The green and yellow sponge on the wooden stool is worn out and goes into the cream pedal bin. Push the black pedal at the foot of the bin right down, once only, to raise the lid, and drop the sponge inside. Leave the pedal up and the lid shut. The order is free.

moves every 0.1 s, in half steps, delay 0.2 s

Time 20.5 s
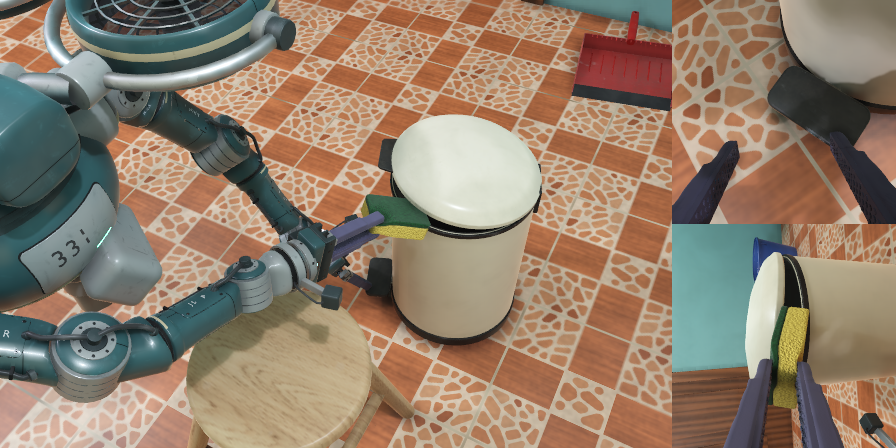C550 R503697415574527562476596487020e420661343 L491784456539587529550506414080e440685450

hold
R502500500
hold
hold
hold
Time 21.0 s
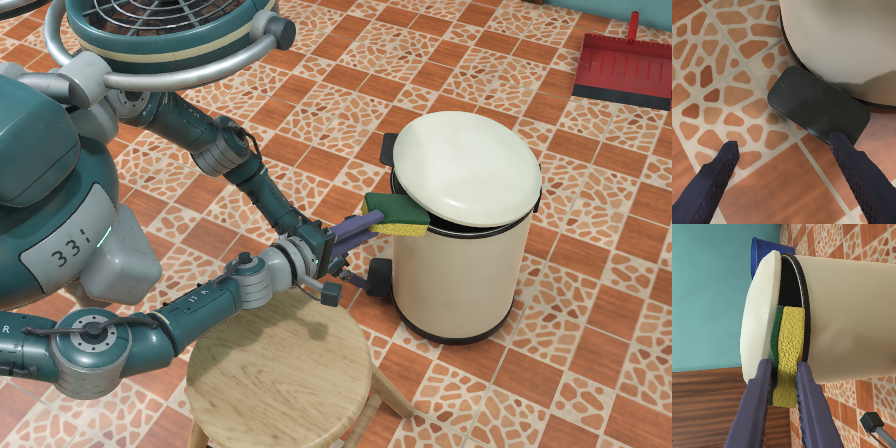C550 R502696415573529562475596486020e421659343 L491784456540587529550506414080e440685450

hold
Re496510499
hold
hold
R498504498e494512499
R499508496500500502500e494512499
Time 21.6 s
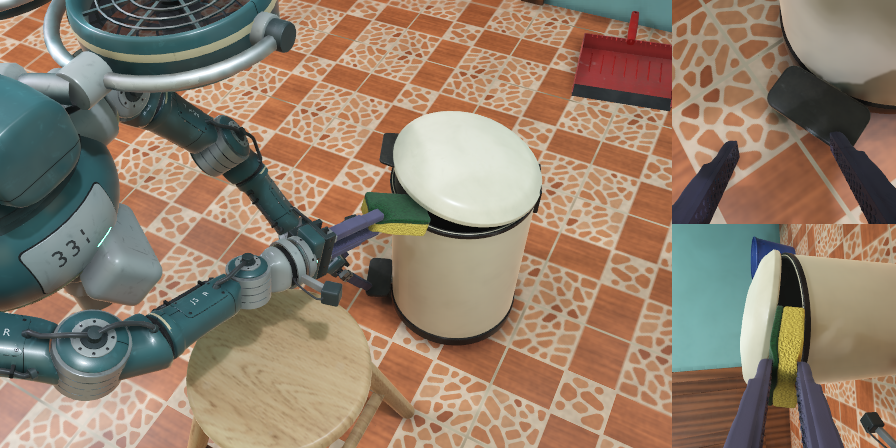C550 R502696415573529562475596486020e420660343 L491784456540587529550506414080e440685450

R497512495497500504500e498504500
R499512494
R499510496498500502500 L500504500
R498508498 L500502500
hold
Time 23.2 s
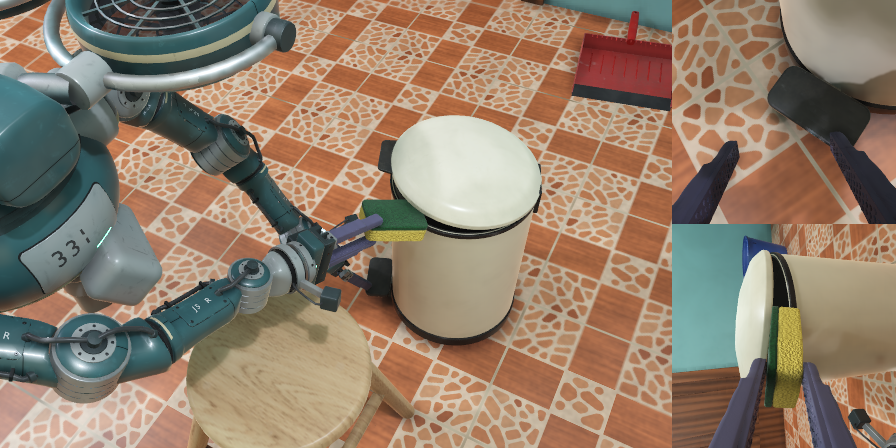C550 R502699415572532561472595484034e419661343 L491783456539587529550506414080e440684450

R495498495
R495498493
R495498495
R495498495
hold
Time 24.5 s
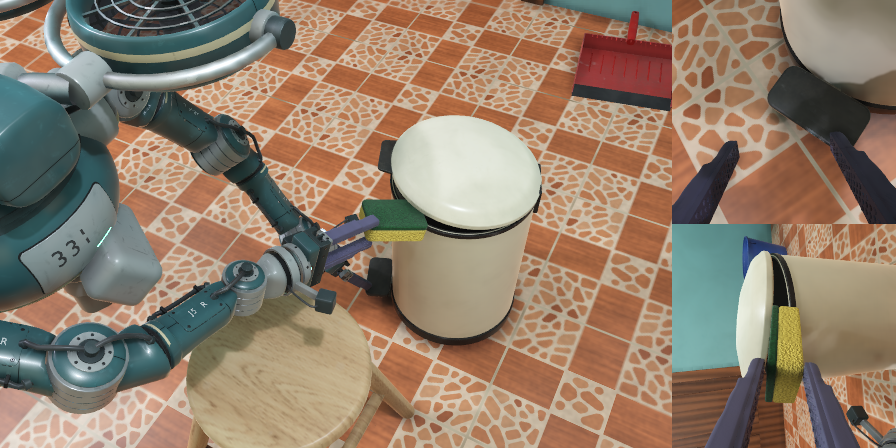C550 R500699413573532561472595484032e419661340 L491783456539587529550506414080e440684450

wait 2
R504500503
R507502504
R507502506
R505502503
R505502503
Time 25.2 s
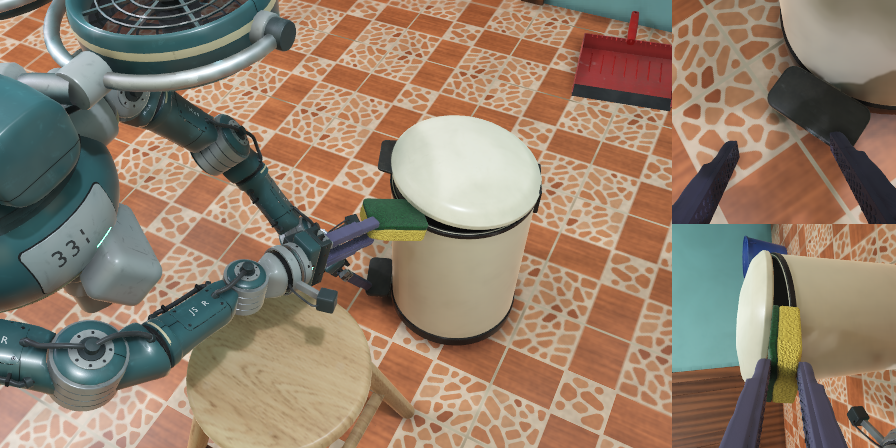C550 R501699414572532561472595484023e420661341 L491783456539587529550506414080e440684450

hold
hold
R502500500
hold
hold
hold
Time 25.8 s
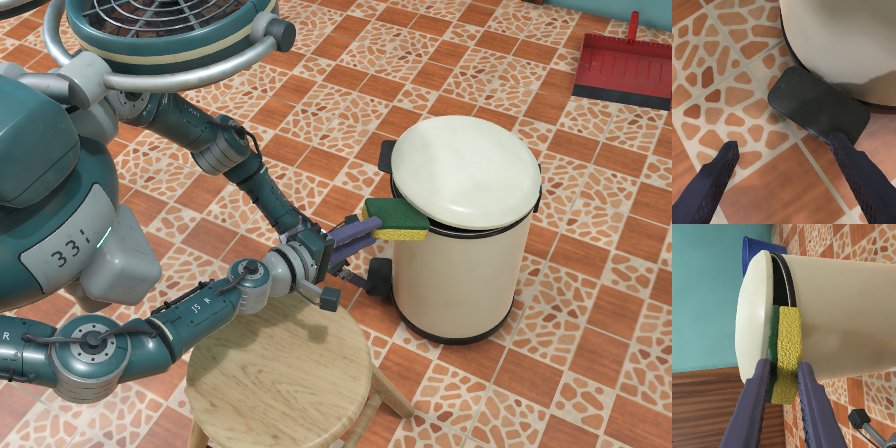C550 R501699415572532561472595484023e419661343 L491783456539587529550506414080e440684450

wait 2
R504500499
hold
R502500500
hold
L500502500
hold
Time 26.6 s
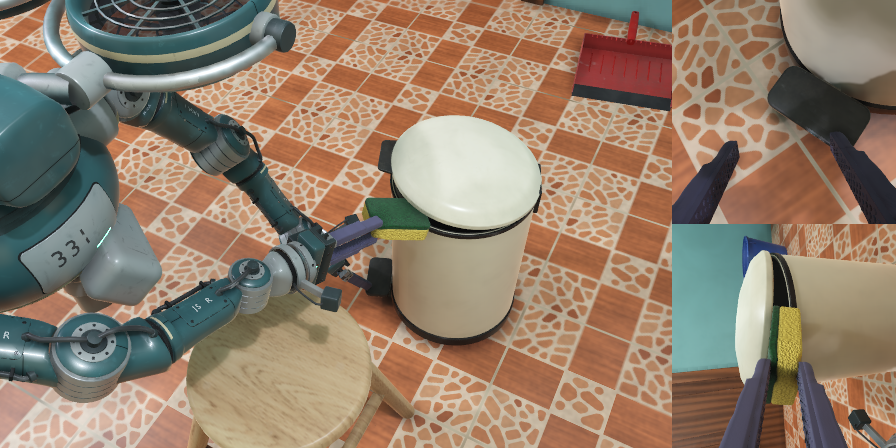C550 R502699415572532561472595484023e419661343 L491783456539587529550506414080e440684450

L500500500
hold
hold
L500500500
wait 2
L500498500
L500492500
L496478501
L491460502500500498500
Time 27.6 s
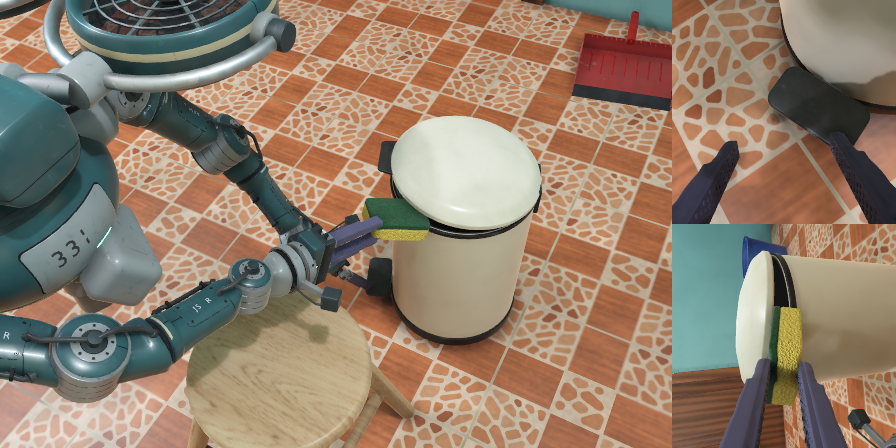C550 R502699414572532561472595484023e419661343 L491783456539587530550507414080e440684452

L487440503502504490500
L483424505504508482500
L482414500505510475500e469462563
L483406494506512469500
L484402489507512465500
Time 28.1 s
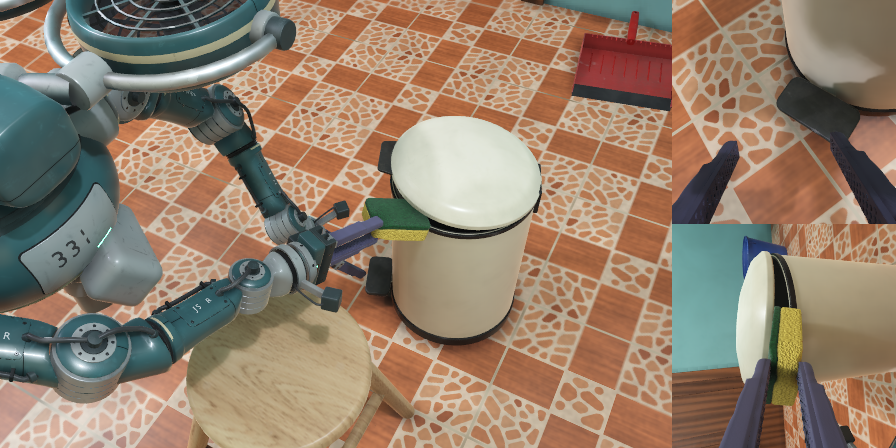C550 R502699414572532561472595484023e419661343 L487768456547583530548504412080e436675468

L489402483507512465500
L492402480507514465500
L493402476507514465500
L496402471507514465500
L499404465507512465500
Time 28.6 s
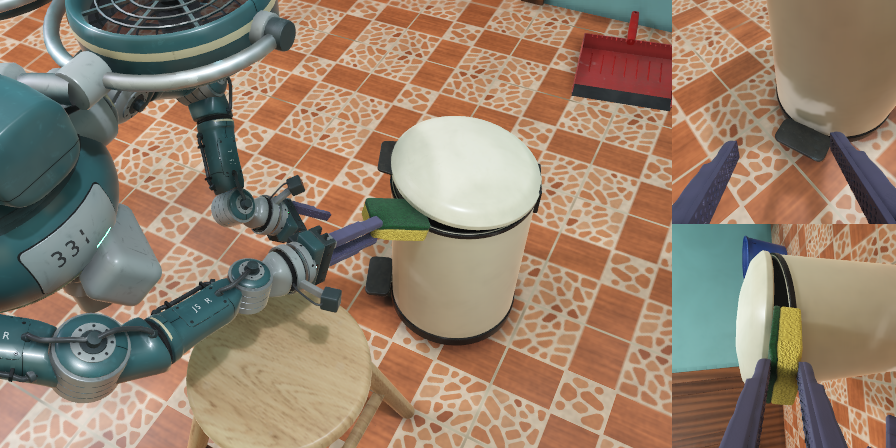C550 R502699414572532561472595484023e419661343 L483743452573563527537497407080e431667477

L504406460507512465500
L509406455507514465500
L516406450507514465500
L521412449507512465500
L526424454506512471500
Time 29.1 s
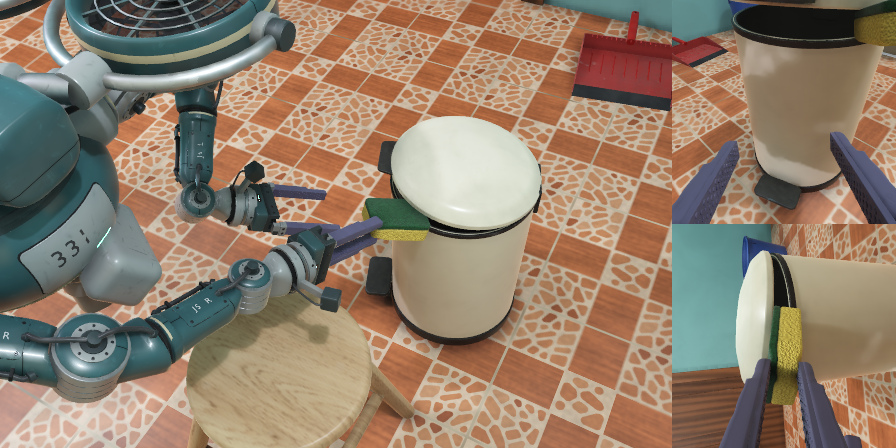C550 R502699414572532561472595484023e419661343 L483717441591536520524493403080e429667477

L528438463505510476500
L525454477503506486500
L521470486501502494500
L513486495
hold
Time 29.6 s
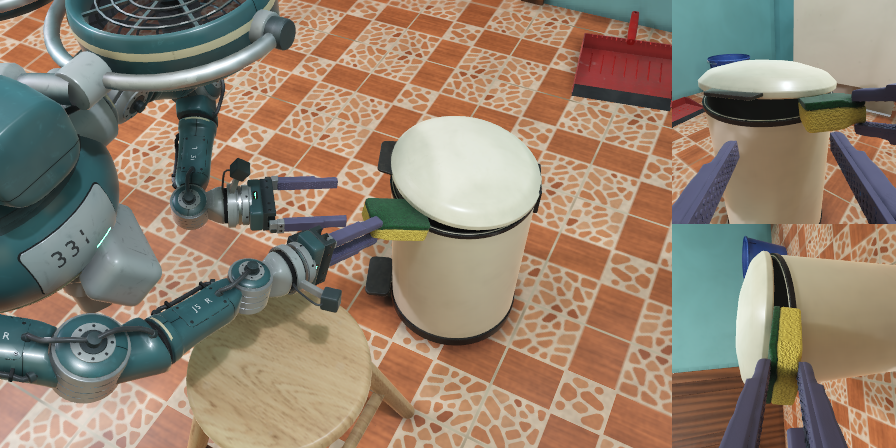C550 R502699414573532561472595484023e419661343 L489701432598517513515493401080e431669475

hold
hold
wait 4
R500500500500500500516
hold
hold
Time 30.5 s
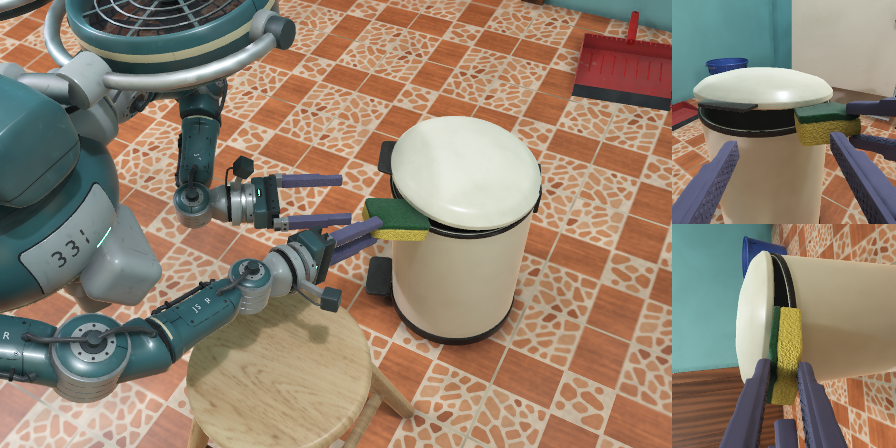C550 R502699414572532561472595484023e419661343 L490700431598517513515493401080e431669475

hold
hold
R502500502
hold
hold
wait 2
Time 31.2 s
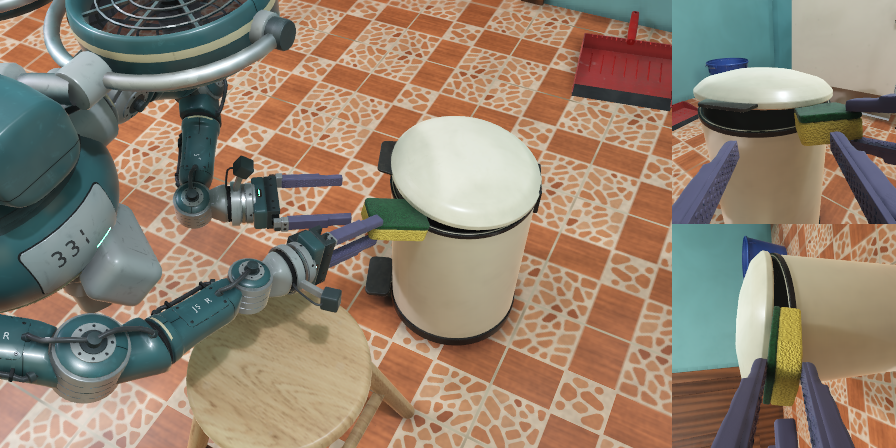C550 R502700414572532561472595484038e419661343 L491700431598517513515493401080e431669475

L500500500
hold
hold
R500500500500500500507 L500500500500504500500
R500500502 L502500498498508500500
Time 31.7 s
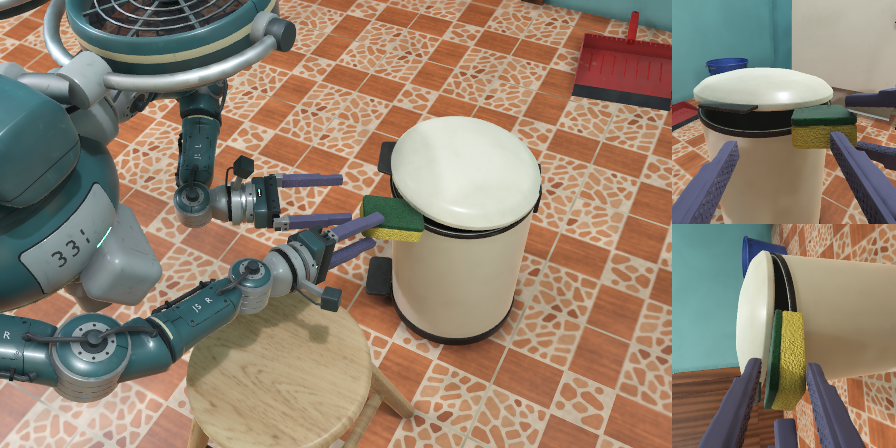C550 R502700414572532561472595484039e419661343 L491700431598517513515493401080e431669475

R497500504 L503500496498512500500
R495500505 L503500496498514500500
R493500507 L503500496498516500500
R492500509 L503500495498516500500
R493500507 L503502495498512502500
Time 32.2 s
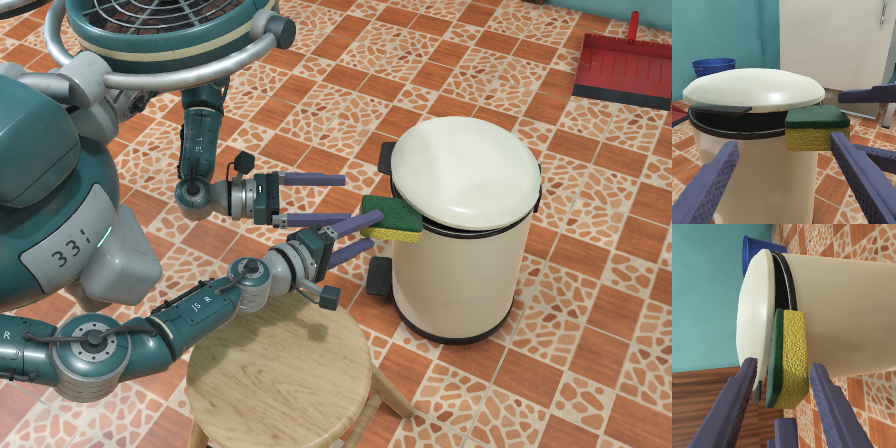C550 R501699415573532561472595484046e419662343 L491700431599516504505491401080e434663478

R495500505 L501502496500508502500
R495500503 L500500498500506500500
L500500500500502500500
R500500500
hold
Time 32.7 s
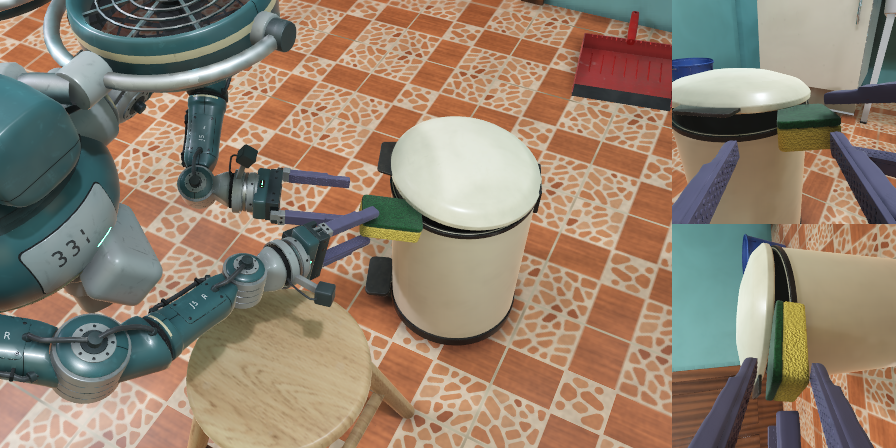C550 R500699417573532561472595484046e419662343 L492700430598517495496490401080e436659479

hold
hold
L504498491502502502500
L508496481503502507500
L511496476502504509500
L512498474502504509500
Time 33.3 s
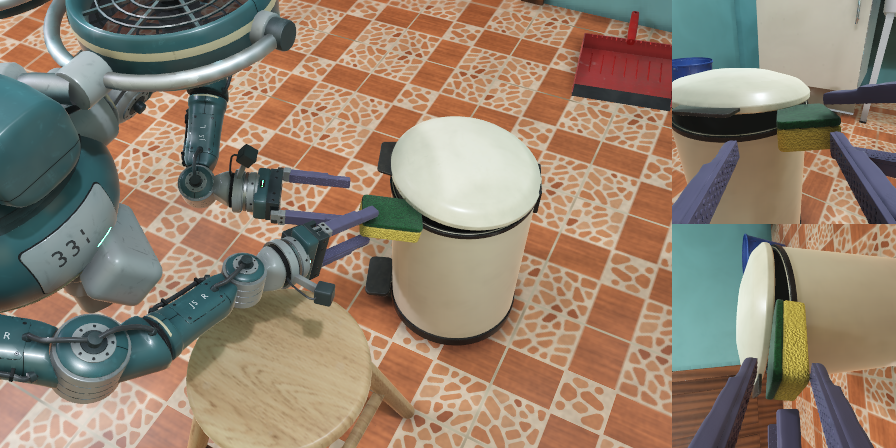C550 R499699417572532561472595484046e419662343 L492700429598518494496491400080e436660479

L510500480503504507500
L507500485501502504500
hold
hold
L500500500
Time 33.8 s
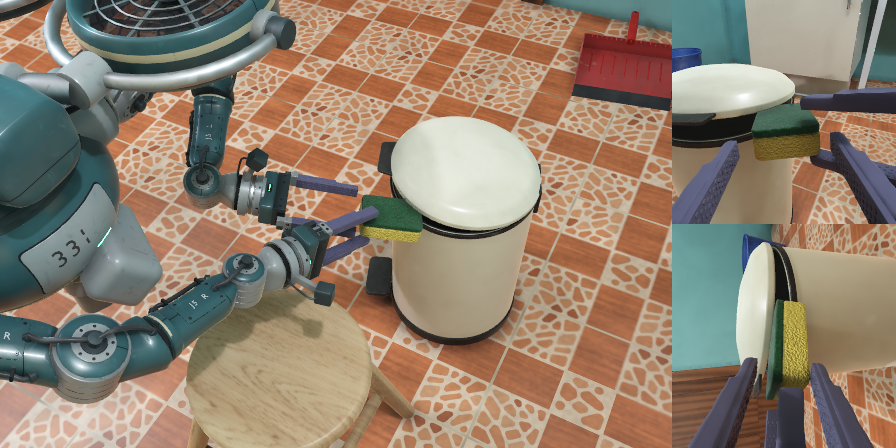C550 R500699417572532561472595484046e419662343 L495699423597524493494492400080e438661478

hold
L502500500
L513504498500502502500
L523506499
L531506498
L533508499
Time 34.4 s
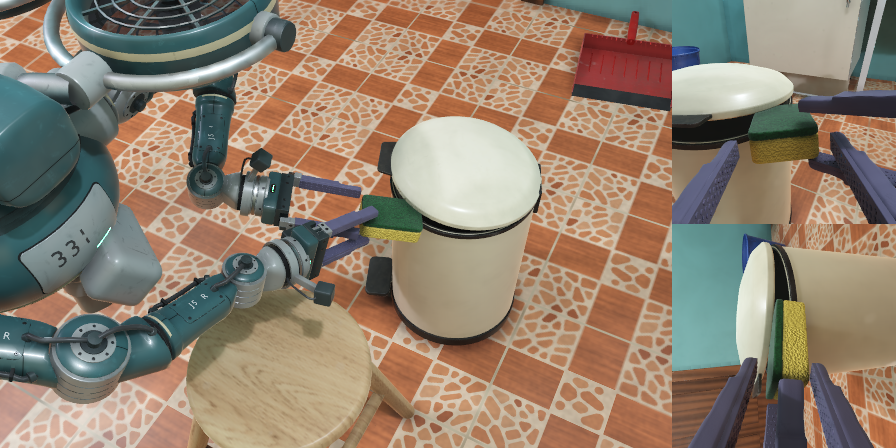C550 R499699417572532561472595484046e419662343 L496700423597525492493492401080e438660478

L527508497
L517504497
L508502500
hold
L500500500
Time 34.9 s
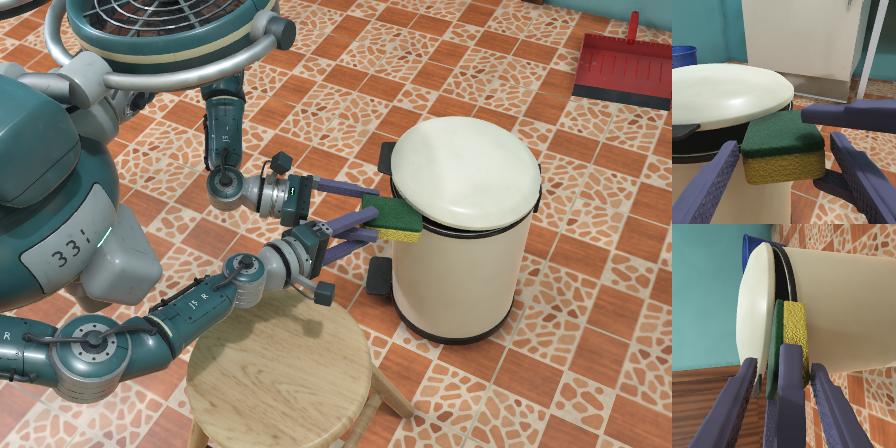C550 R500699417573532561472595484046e419662343 L503701422596525492493492401080e440661477

L500500500498500500469
hold
hold
hold
hold
hold
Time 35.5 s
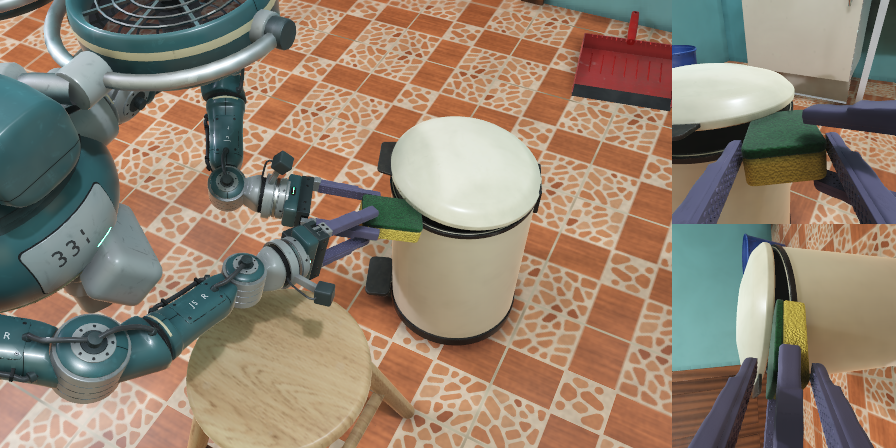C550 R500699417572532561472595484046e419662343 L503701423597525491493491401063e440661477

hold
hold
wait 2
R494496491
R486492481
R478486469
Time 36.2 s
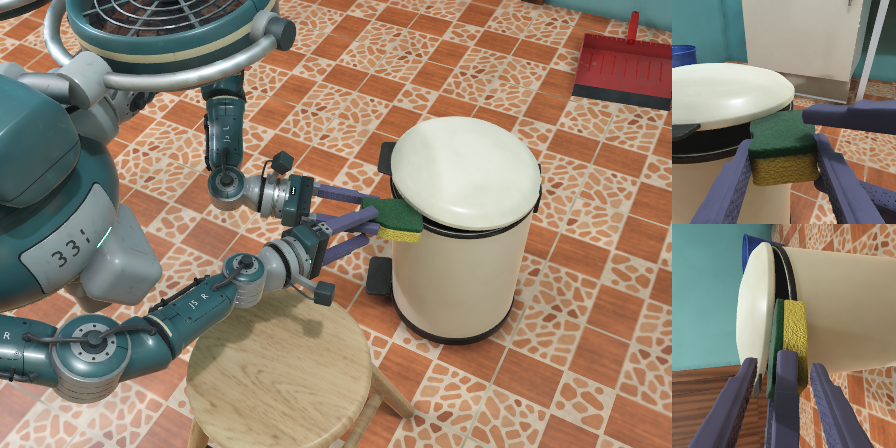C550 R499699416572532561472595484046e419662342 L503701423597525491493491401050e440661477

R472482457
R467478440498506502500 L504502501502498498500
R467472424497514504534 L508502502502496498500
R475468415497520505500 L513504505503492496500
R484468409497524505500 L517504508505490495500
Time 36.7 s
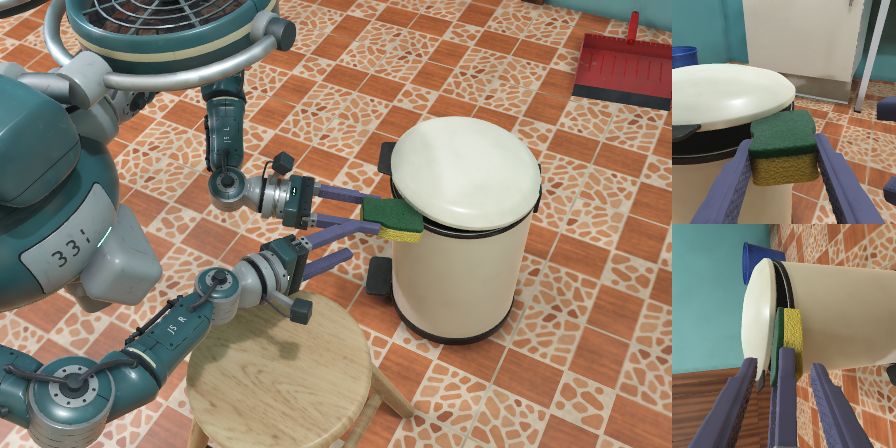C550 R491694403575533557470594484046e418657324 L504702423597524493494492400050e440662476

R497468407496526507500e489454445 L521504508506488493500
R506468409496526507500 L523504509505488495500
R515472419497524505500 L525504509505488495500
R518478432497520505500 L522502511505488495500
R516484450497516504500 L518502510505490495500
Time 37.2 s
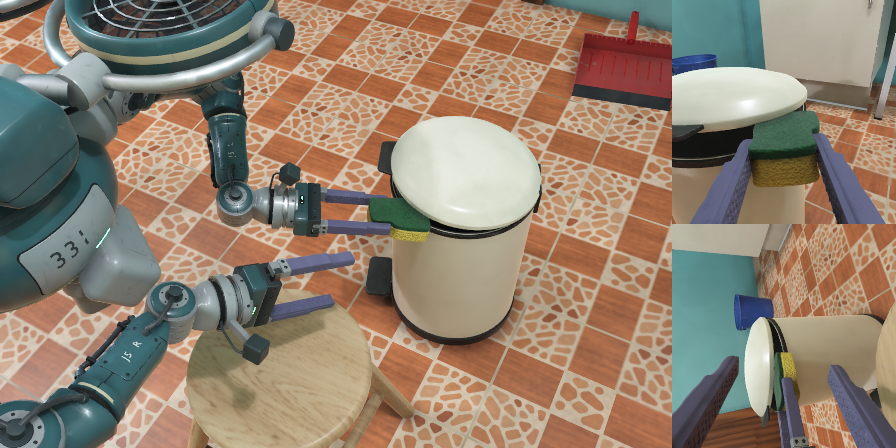C550 R489686381583539540462592488080e415648311 L507703424598520502503496400050e439667473

R512486464498510502500 L514502509503494496500
R508492481498506502500 L509500506502496498500
L505500503
hold
hold
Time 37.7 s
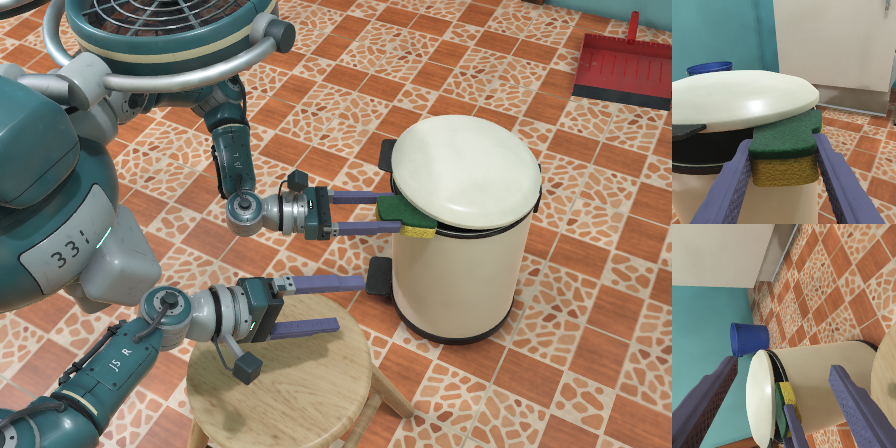C550 R491683370585543530458590490080e413642306 L510703426598517509509499400050e439672470

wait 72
L505500503
L507500504500498498500
L511498506501494496500
L513498507501494494500
L513498507501494494500
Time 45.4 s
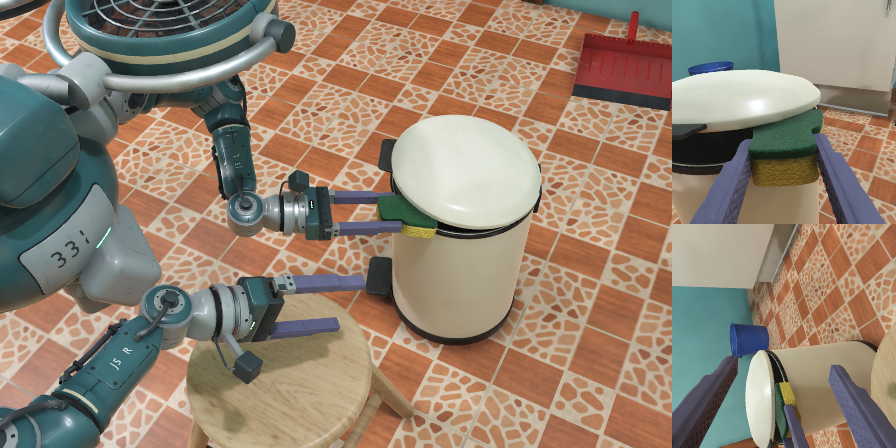C550 R491683371585543530458590490080e413642307 L511704426598516510510499400050e439672470

R502500500 L511500506501494494500
L511500508501492494500
L513500509501492494500
L513498507501494494500
L511500508501494494500
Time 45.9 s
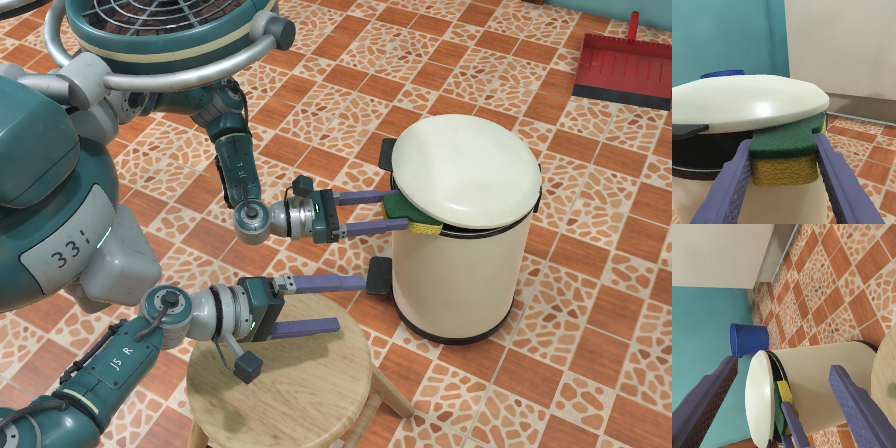C550 R491683370585543530458590490080e413642306 L513704428598511516516500401050e438675466

L512500511501492496500
L513500509500492498500
L511500508500492500500
L511500508500492500500
L511500508500492500500
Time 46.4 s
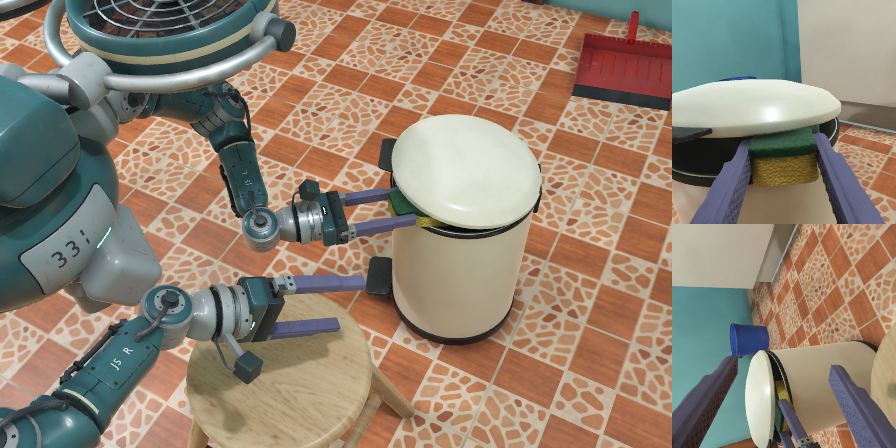C550 R491683370585543530458590490080e413642306 L516704429597507521521500402050e439677464

L510502510500492500500
L512502511500492500500
L512500511500494500500
L511498508500494500500
L511500508500492500500
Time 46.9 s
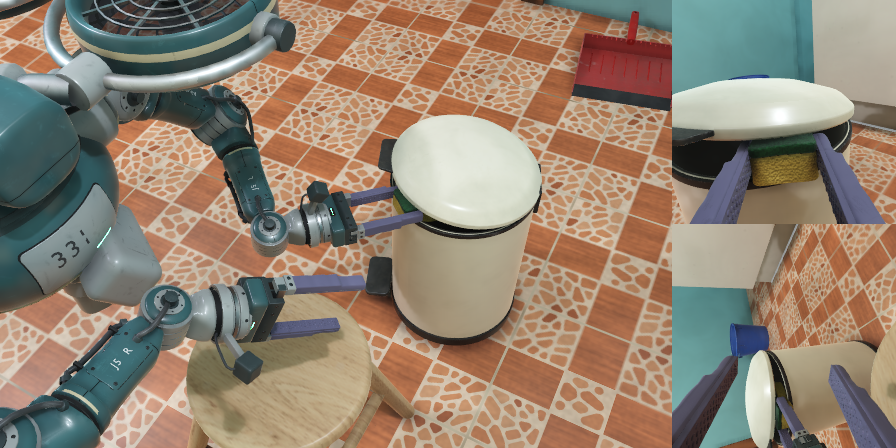C550 R491683370585543530458590490080e413642306 L519704432595507529529500404050e440679461

L511500508500492500500
L511500508500492500500
L510500510500492500500
L510500510500494500500
L510498510500494498500
